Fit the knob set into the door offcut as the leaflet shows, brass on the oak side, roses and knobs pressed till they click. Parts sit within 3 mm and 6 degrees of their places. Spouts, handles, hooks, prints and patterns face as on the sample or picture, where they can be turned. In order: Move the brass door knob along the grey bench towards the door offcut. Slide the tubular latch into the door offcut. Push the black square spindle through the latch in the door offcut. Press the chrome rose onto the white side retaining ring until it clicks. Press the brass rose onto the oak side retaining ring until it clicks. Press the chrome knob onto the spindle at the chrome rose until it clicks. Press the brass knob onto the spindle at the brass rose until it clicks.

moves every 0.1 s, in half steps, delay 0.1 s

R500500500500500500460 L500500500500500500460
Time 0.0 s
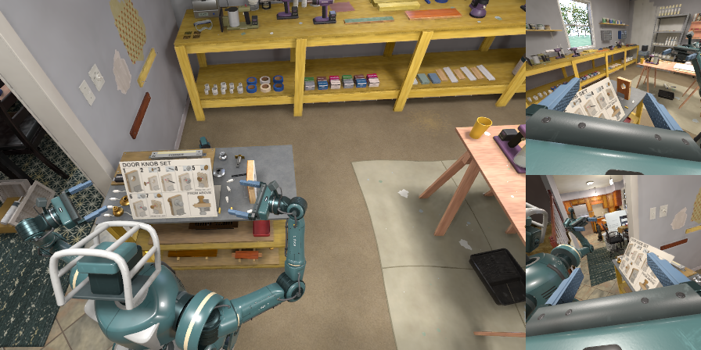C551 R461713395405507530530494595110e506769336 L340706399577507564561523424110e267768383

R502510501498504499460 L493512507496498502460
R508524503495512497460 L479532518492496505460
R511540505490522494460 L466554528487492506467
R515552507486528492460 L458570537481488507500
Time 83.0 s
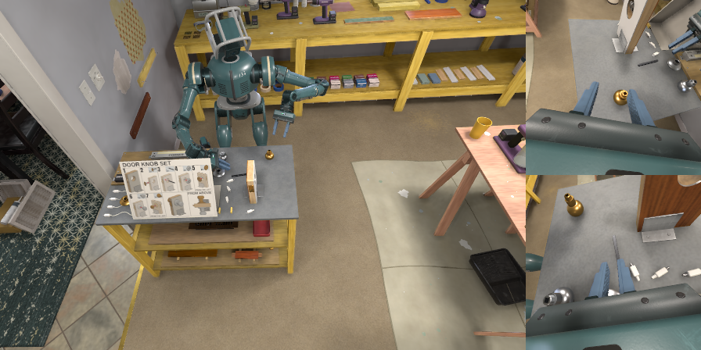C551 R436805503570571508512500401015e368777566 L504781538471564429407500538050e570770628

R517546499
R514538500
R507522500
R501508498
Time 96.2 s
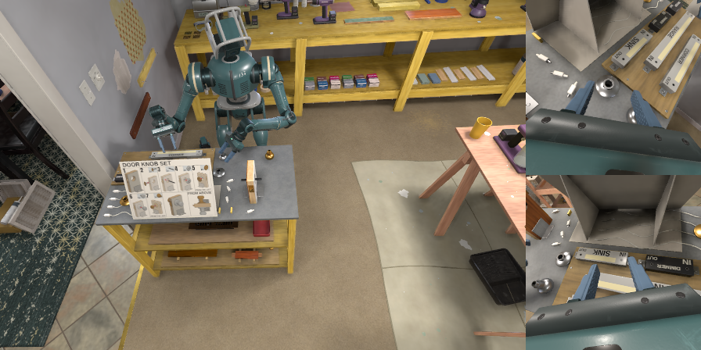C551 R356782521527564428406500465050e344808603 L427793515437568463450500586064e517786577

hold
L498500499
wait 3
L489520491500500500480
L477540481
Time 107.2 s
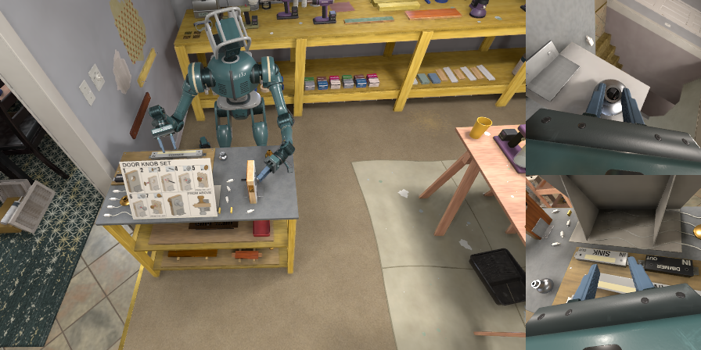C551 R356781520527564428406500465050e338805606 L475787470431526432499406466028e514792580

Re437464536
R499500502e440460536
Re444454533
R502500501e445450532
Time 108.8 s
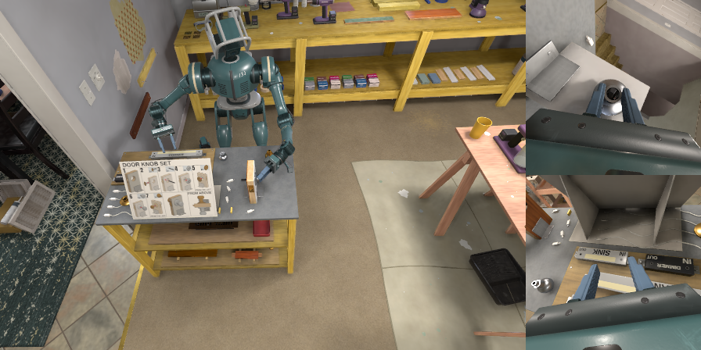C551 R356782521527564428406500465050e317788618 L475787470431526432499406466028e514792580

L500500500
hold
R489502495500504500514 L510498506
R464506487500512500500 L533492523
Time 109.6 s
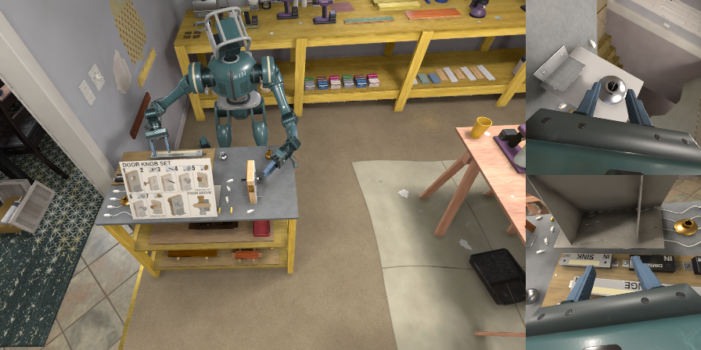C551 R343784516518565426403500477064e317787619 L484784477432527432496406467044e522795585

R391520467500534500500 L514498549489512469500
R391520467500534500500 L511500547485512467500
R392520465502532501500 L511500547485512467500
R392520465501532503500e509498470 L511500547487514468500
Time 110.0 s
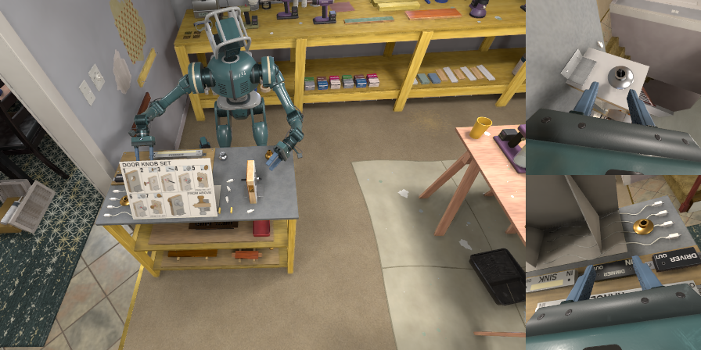C551 R319788509499565424400501502064e316786618 L488784487434535434473406477050e530797592

R393518468501532503500 L511500547487514468500
R397518469500532500500 L512500548485512467500e529502525
R409516472500528500500 L512500548485512467500
R431512478500522500500 L514498546487512468500
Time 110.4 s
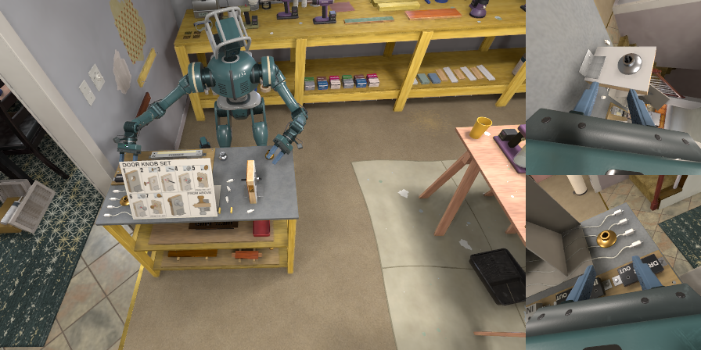C551 R294793501479565427404500528064e319784608 L491784499438545436447416492050e539797599

R456506487499514502500 L514500546487512468500
R481502493 L514498546487512468500
L514500546488512466500
L514498546485512467500
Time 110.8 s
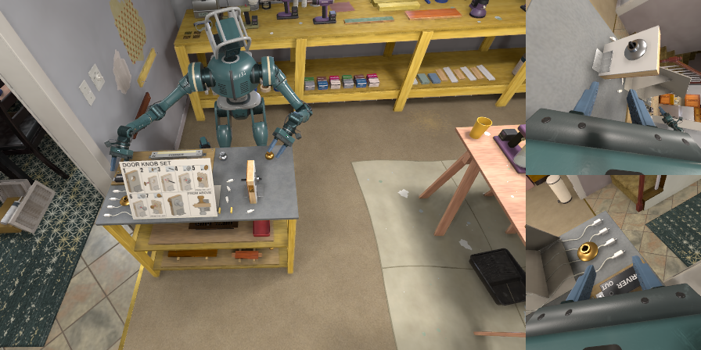C551 R285795498473565429406500535064e320783605 L495783509445554436427432505050e547795605

L512498548485512467500
L514498546487512468500
L514498546487514468500
L515498545487514468500
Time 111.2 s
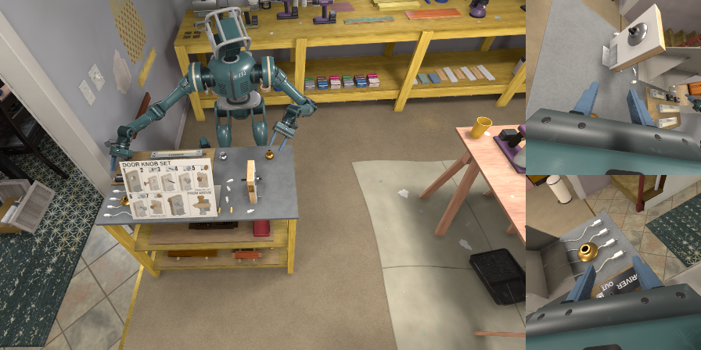C551 R285795498473565429406500535064e320783605 L497783518452559435415450517050e552792610

L515498545487512468500
L514498546487512468500
L514498546487512468500
L513498543487512468500
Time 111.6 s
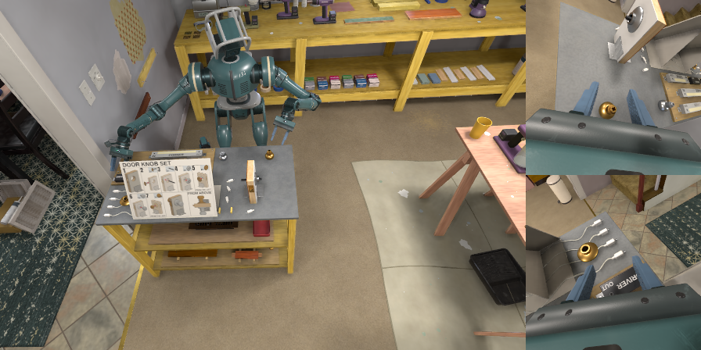C551 R285795498473565429406500535064e320783605 L501782530462563432408478531050e561786620

L512498538489510472500
L510498530492508479500
L506498518494504487500
L503500507
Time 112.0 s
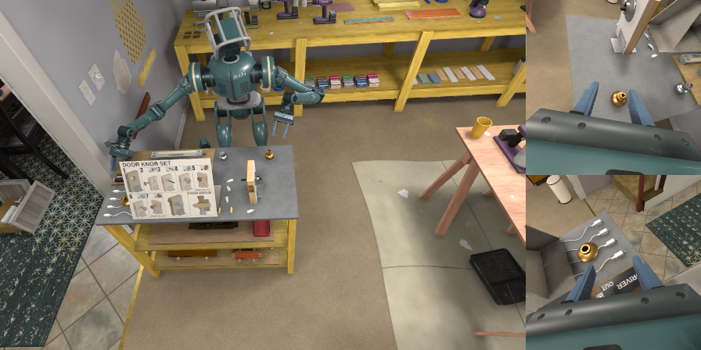C551 R285795498473565429406500535064e320783605 L503782537470564430407498538050e565782626

hold
L500500500
hold
B502499504
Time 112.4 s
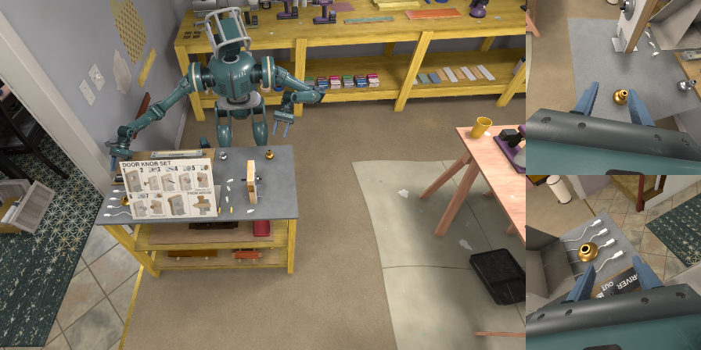C551 R285795498473565429406500535064e320783605 L504782538470564429407499538050e565782626

B507495517
R500502500 B513490531
B515489536
B512491528
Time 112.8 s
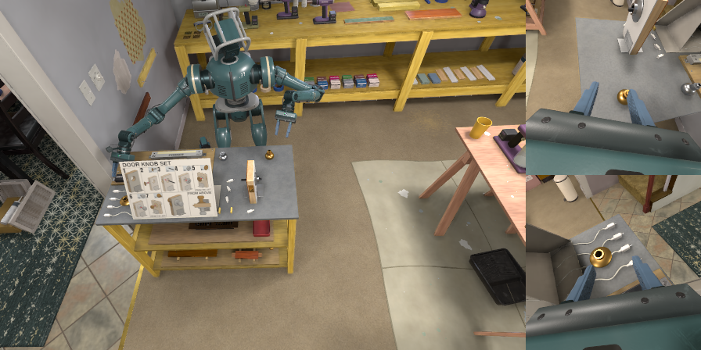C551 R293795485477565427404500529064e320783597 L508782538475564427405499532050e564782629

hold
hold
hold
hold
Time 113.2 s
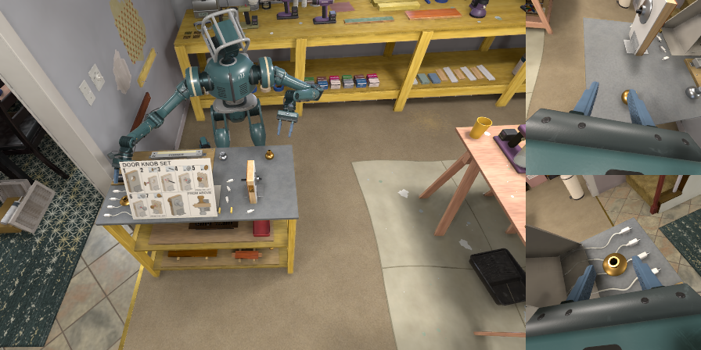C551 R297795478480565427403500526064e321783588 L511782538477564427404499529050e563782632

hold
hold
R500516486500500500480
R497534470
R498548461
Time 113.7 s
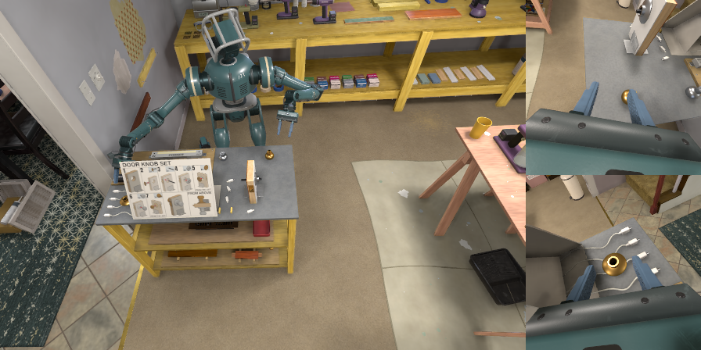C551 R297797476480565427403500526057e323784586 L511782538477564427404499529050e563782632

R498550461
R497546467500500500500
R496540476
R496534483
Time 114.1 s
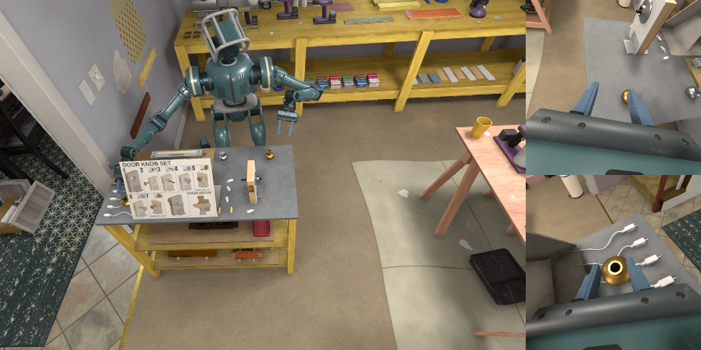C551 R297806469480566427403500526044e327784580 L511782538477564427404499529050e563782632

R497530489
R497520493
hold
hold
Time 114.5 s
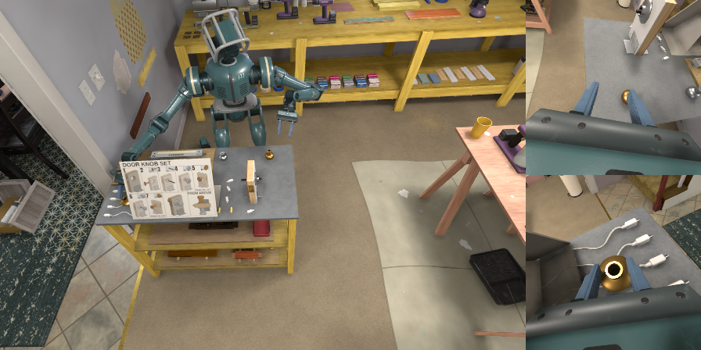C551 R296813467480565427403500526044e330784577 L511782538477564427404499529050e563782632

hold
R500500500500500500460
R500500500500500500460
R500500500500500500461
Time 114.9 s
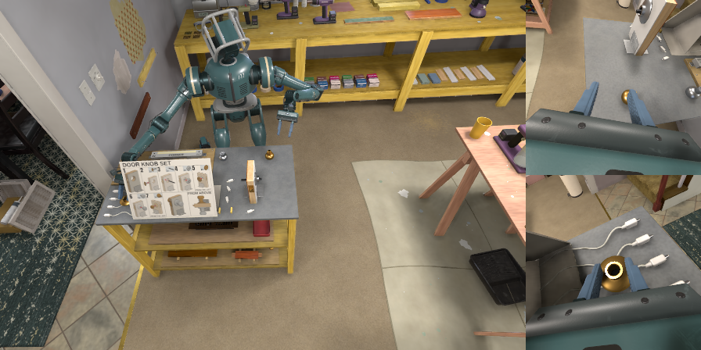C551 R296813467480565427403500526035e330784577 L511782538477564427404499529050e563782632

hold
hold
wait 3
R502474504
R505450508501500498500
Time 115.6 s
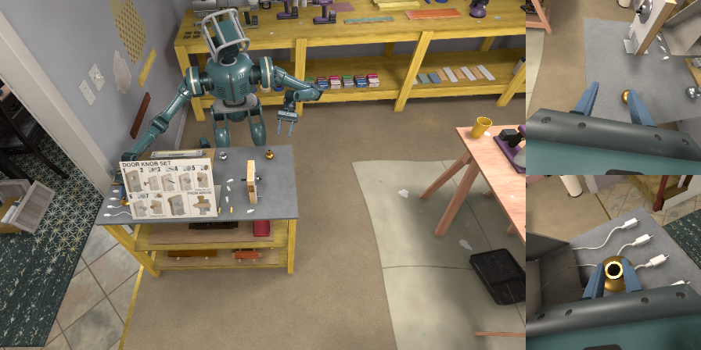C551 R296813467480566427403500526029e330784577 L511782538477564427404499529050e563782632

R514436516500502496500
R527434521501502491500
R547434530502500485500e488500516
R565434536504500479500
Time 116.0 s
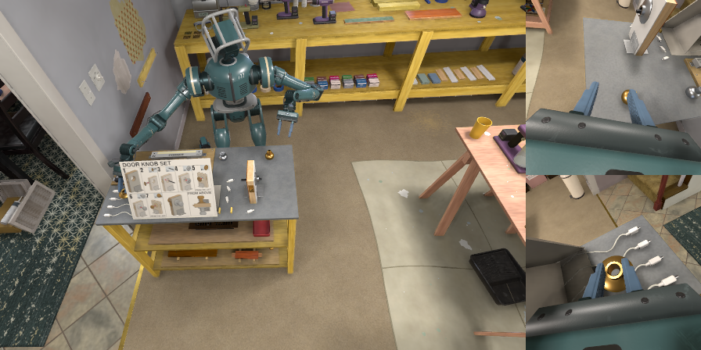C551 R300799470483567428404504527029e327782580 L510782538477564427404499529050e563782632

R573434538503502476500
R577436539503502473500
R585440534504502472500
R592448530505502470500
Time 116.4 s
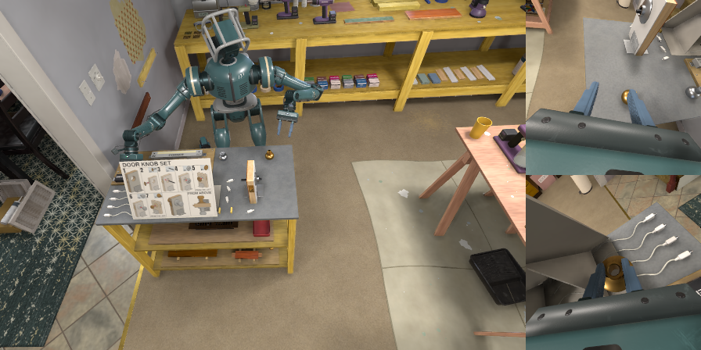C551 R319783480496571429407523529029e325783582 L510782538477564427404499529050e563782632

R601456523504502467500e524510477
R606466515505502465500
R611476508505504465500
R613482504505504465500
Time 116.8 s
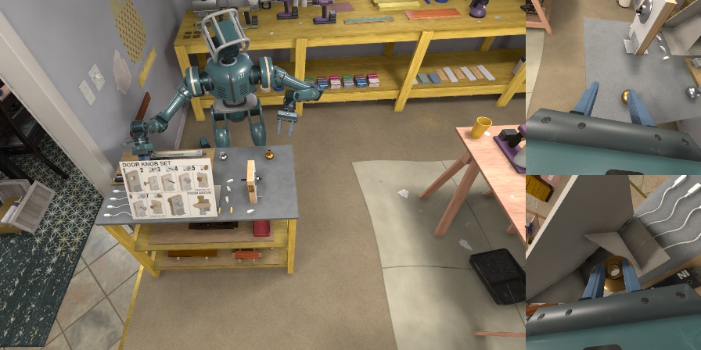C551 R338776483509572431415542532029e329784579 L511782538477564427404499529050e563782632

R614488503503502464500
R613488500502502466500e553522472
R610488501504502467500e557522472
R610488501505502465500e558520475
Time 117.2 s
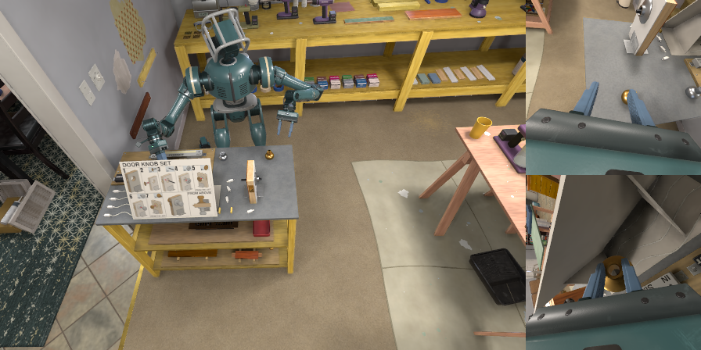C551 R366773484528569433431563537029e342789571 L511782538477564427404499529050e563782632

R610486501503504464500e559520478
R612486502502504466500e561522482
R610488501502502466500e562520484
R612490499505502465500e567520488
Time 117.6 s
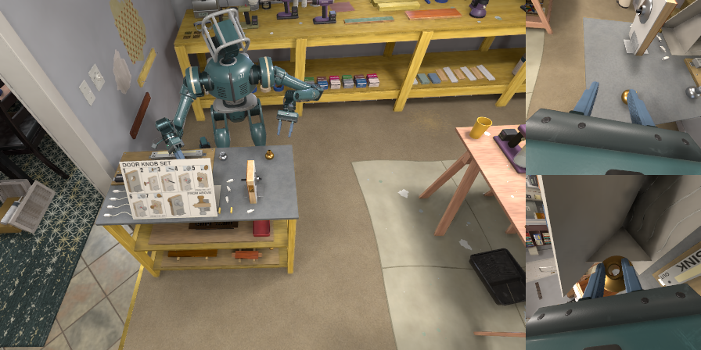C551 R390770484543561434451577540029e355793567 L511782538477564427404499529050e563782632

R610498493505502465500
R607508487502504466500
R603520482503504469500
R599528474504502472500
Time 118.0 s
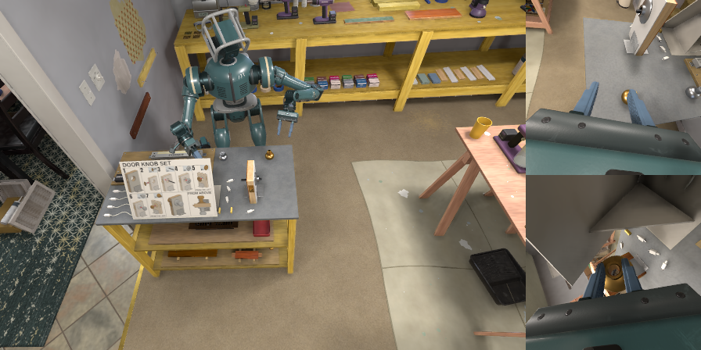C551 R411771482554552434470585543029e366797566 L511782538477564427404499529050e563782632

R593536468503502473500
R588546465501502475500
R580550463501504475500
R572546465502504478500
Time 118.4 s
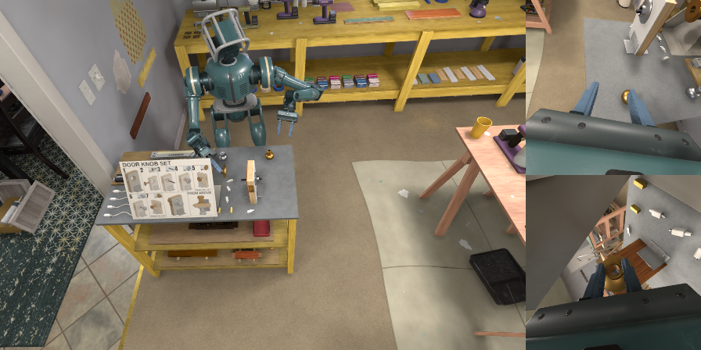C551 R433781474563541434491588546029e382802569 L511782538477564427404499529050e563782632

R557538472502502482500
R541528481500500488500
R520514491
hold
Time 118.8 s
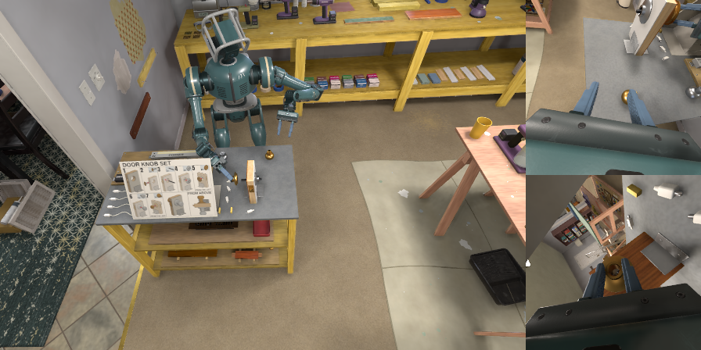C551 R443788469566536434499588547029e388802569 L511782538477564427404499529050e563782632

R498500499
R498500499
R503500499501502498500
R517502499502504501500
R533506500e529496502
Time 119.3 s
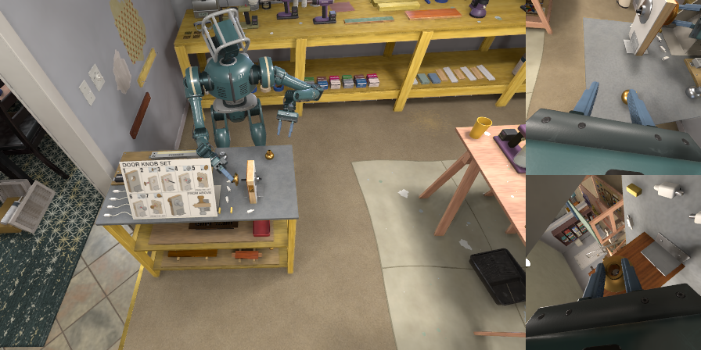C551 R443788469566535434500588547029e389802569 L510782538477564427404499529050e563782632

R536504499502502501500
R533502500502502501500
R531500500
R531498500
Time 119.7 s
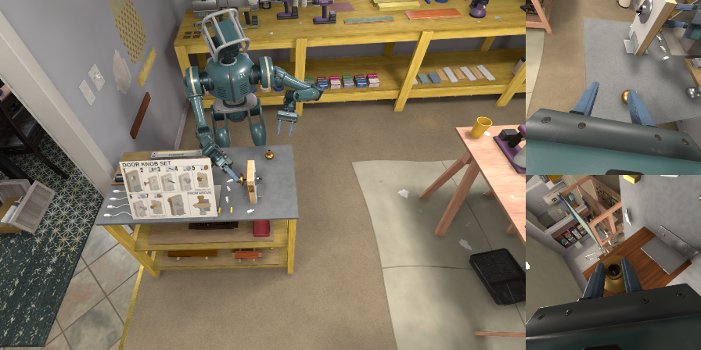C551 R451789469564537433500587548029e395801570 L511782538477564427404499529050e563782632

R519500500
hold
hold
hold
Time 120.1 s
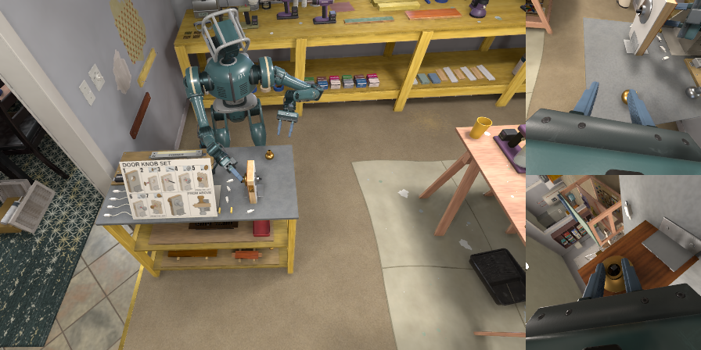C551 R454789469564537433500588548029e397800569 L510782538477564427404499529050e563782632

R503500502
R508500503498498499500
R511498502
R510500499
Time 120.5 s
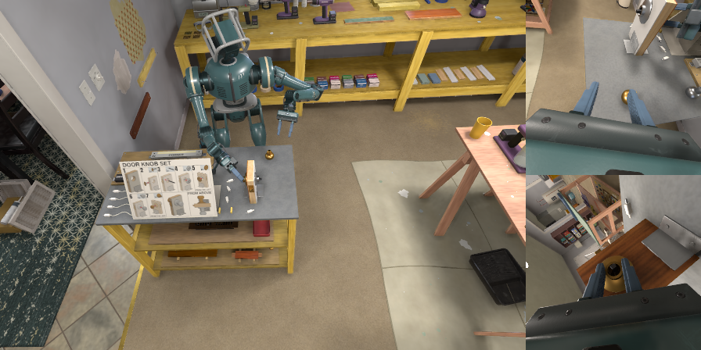C551 R456789469565537433499588548029e397800570 L511782538477564427404499529050e563782632

R510500499
R509500501
R509500501
R500500500
hold
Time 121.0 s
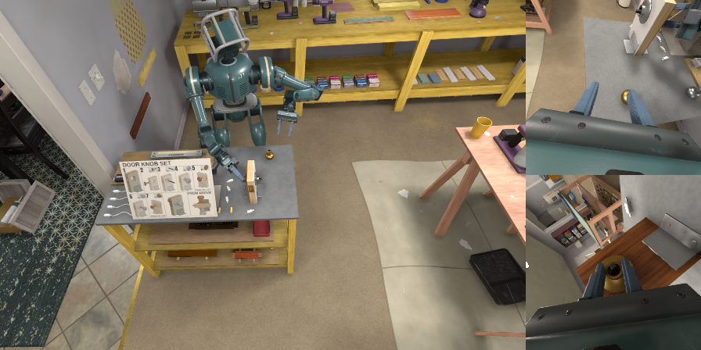C551 R456789469565537433500588548028e398800570 L510782538477564427404499529050e563782632

hold
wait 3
R509500501
R518500502e499496494
R525500501e495492492
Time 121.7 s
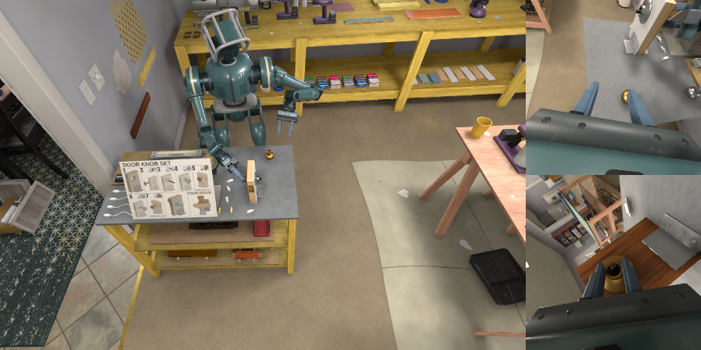C551 R456789469564537433500588548028e398800570 L510782538477564427404499529050e563782632

R531500500e500492493
Re505492496
R528500501
hold
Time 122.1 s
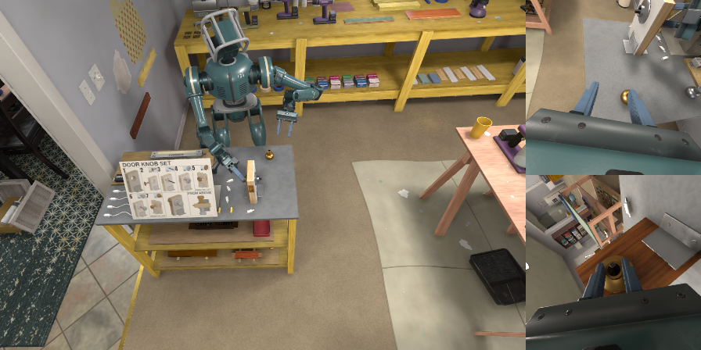C551 R457789469563537432500588548028e395799569 L510781538477564427404499529050e563781632

hold
R512500500
R497500501
R496500502
hold
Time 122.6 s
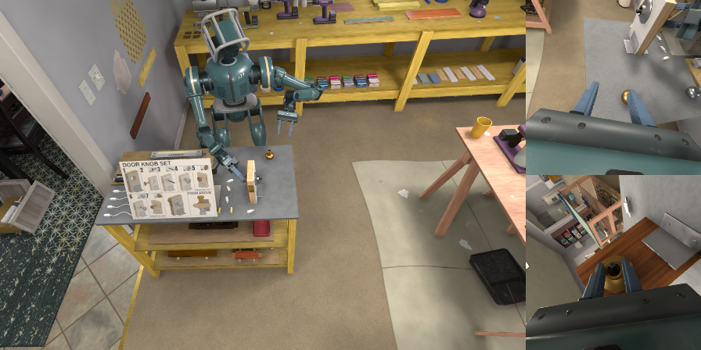C551 R457789469565537433500588548028e395799568 L511782538477564427404499529050e563781633

R499500502
hold
R500500500500500500500 B500500500
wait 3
R500500500500500500516
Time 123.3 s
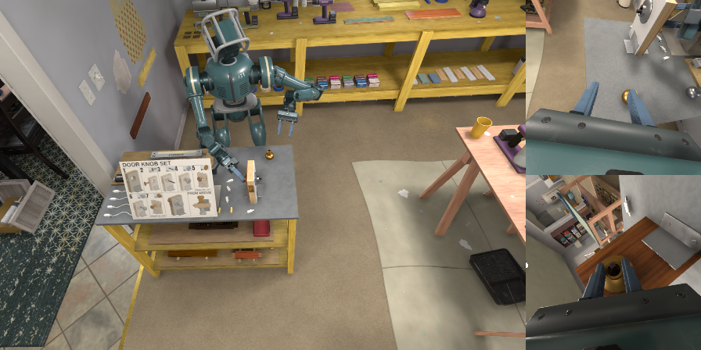C551 R457789469565537433500588548028e395799568 L511782538477564427404499529050e563781632

hold
hold
hold
R497498501
R480492513
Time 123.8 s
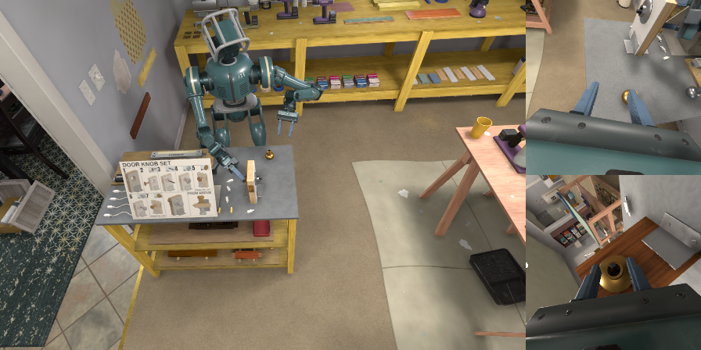C551 R457789469565537433500588548044e395799568 L511782538477564427404499529050e563781632

R459486528500500500520
R448484538496496502500
R450486542491492506500
R463492540487484513500
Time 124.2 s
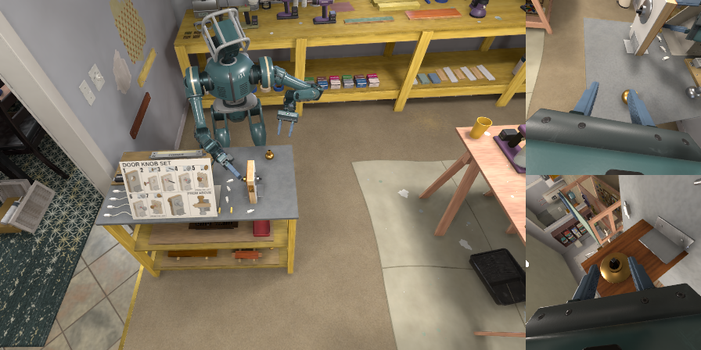C551 R448786476565536434497589546060e387805572 L511782538477564427404499529050e563781632

R475498536482478517500
R482502536479476518500
R482502536478476519500
R482502536478474519500
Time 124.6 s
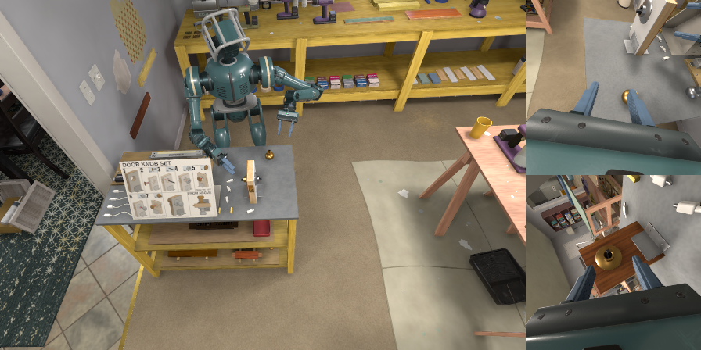C551 R442785484571536440480593532064e377807574 L511782538477564427404499529050e563781632

R482504536479474518500
R481504538479476518500
R481502538478476519500
R482504536478476519500
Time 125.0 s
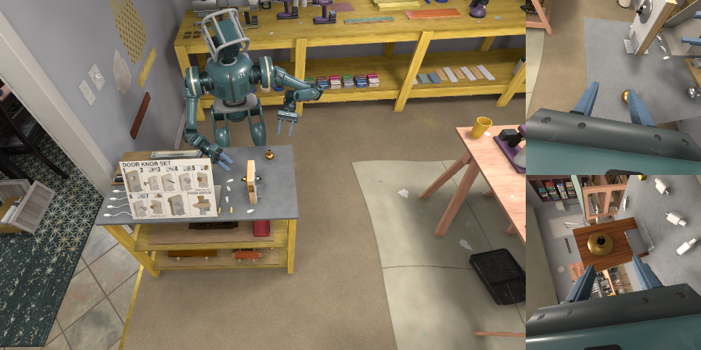C551 R438786492576538448462592511064e367807576 L511782538477564427404499529050e563781632

R482504536479476518500
R480502535479474518500
R479502537480474521500
R479504537480476521500
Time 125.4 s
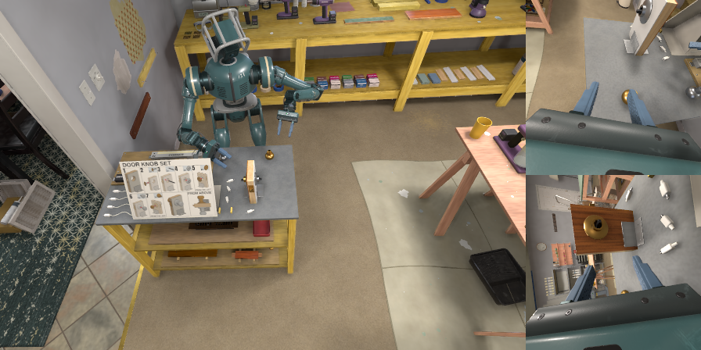C551 R435786499580540455451587491064e361806577 L511782538477564427404499529050e563781632

R482504536479476518500
R482504536479476518500e473496509
R479504537478476519500e473494509
R479504537478474519500
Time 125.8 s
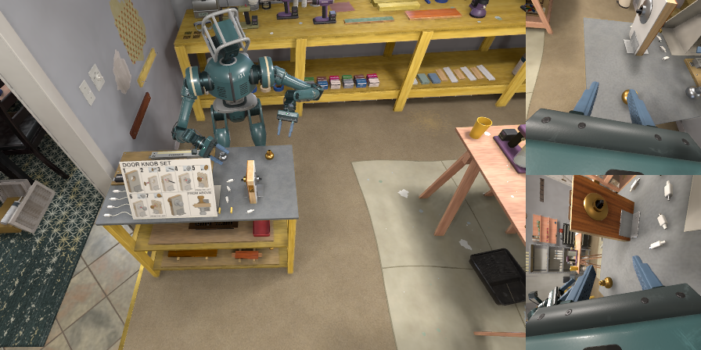C551 R430787508581546464442574465064e352805579 L511782538477564427404499529050e563781632

R479504537479474518500
R480504535479476518500
R479506534478476519500
R479506537480476521500
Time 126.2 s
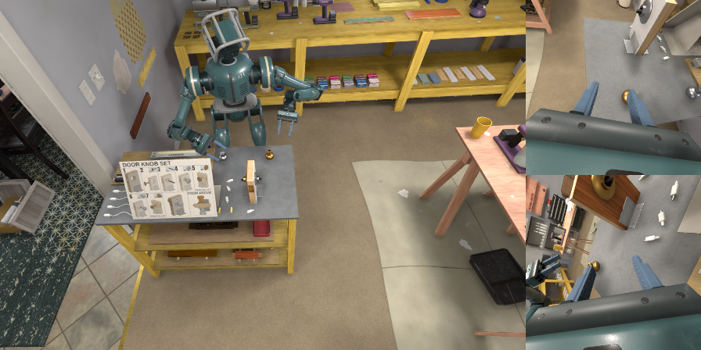C551 R426787515580552471441560446064e347803580 L511782538477564427404499529050e563781632

R479504537481476519500
R478504536479476518500
R478504536478474519500
R479504534478474519500
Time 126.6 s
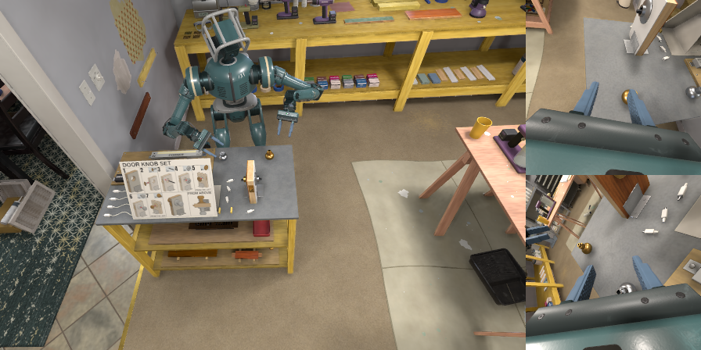C551 R420789524577560477447539425064e339799583 L511782538477564427404499529050e563781632

R479504534479476518500
R478506536479476518500
R478504536478476519500e479490511
R479504534481476519500
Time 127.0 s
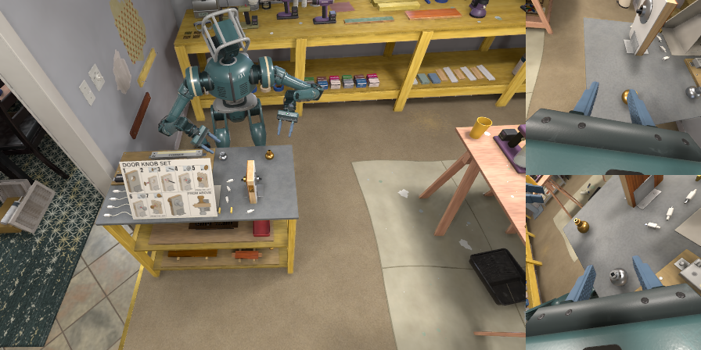C551 R416789532572567481459519411064e333796585 L511782538477564427404499529050e563781632

R481504531482478517500
R482504524484482514500
R487502520488486511500
R493502512493492507500
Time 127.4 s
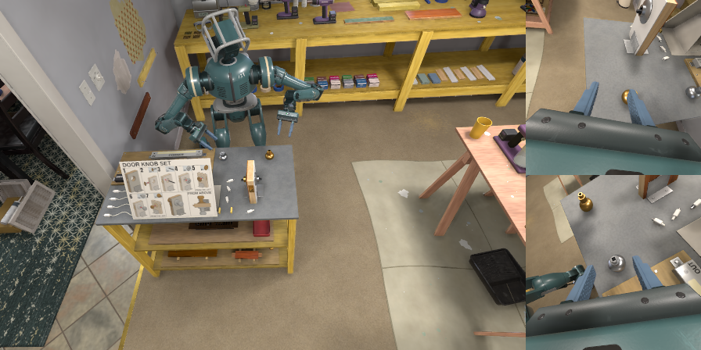C551 R411790538566573482471502404064e329793587 L511782538477564427404499529050e563781632

hold
hold
R515516495500500500480
R530534490
